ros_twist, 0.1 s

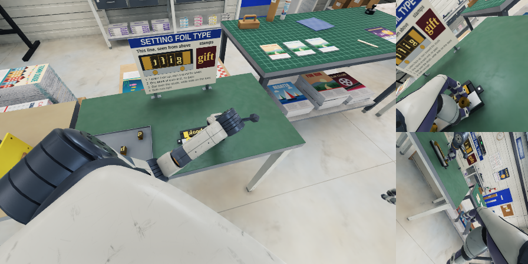R 469 -340 209, 41 -12 -91, 48 87 10, 96, tips 15 -12 123, 21 106 124, 4 106 125, -13 107 122, -28 104 102. L 510 228 63, 0 0 -100, -65 -76 0, 18, tips 14 -28 124, 24 -61 126, 6 -62 125, -10 -42 56, -22 -42 51. Base. Head 37 54. Camera 109 44 649, 47 36 -81, 60 -80 0

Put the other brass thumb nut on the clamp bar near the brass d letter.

right_twist: {linear: {x: 0.000, y: 0.000, z: 0.000}, angular: {x: 0.00, y: 0.00, z: 0.00}}
right_gripper: {position: 0.096}
right_thumb: {thumb_x: 0.000, thumb_y: 0.000, thumb_z: 0.000}
right_index: {index_x: 0.000, index_y: 0.000, index_z: 0.000}
right_middle: {middle_x: 0.000, middle_y: 0.000, middle_z: 0.000}
right_ring: {ring_x: 0.000, ring_y: 0.000, ring_z: 0.000}
right_little: {little_x: 0.000, little_y: 0.000, little_z: 0.000}
left_twist: {linear: {x: 0.006, y: 0.001, z: -0.013}, angular: {x: -0.05, y: 0.07, z: 0.00}}
left_gripper: {position: 0.004}
left_thumb: {thumb_x: 0.000, thumb_y: 0.000, thumb_z: 0.000}
left_index: {index_x: 0.000, index_y: 0.000, index_z: 0.000}
left_middle: {middle_x: 0.000, middle_y: 0.000, middle_z: 0.000}
left_ring: {ring_x: 0.000, ring_y: 0.000, ring_z: 0.000}
left_little: {little_x: 0.000, little_y: 0.000, little_z: 0.000}
cmd_vel: {linear: {x: 0.000, y: 0.000}, angular: {z: 0.00}}
head: {pan: 0.00, tilt: 0.00}
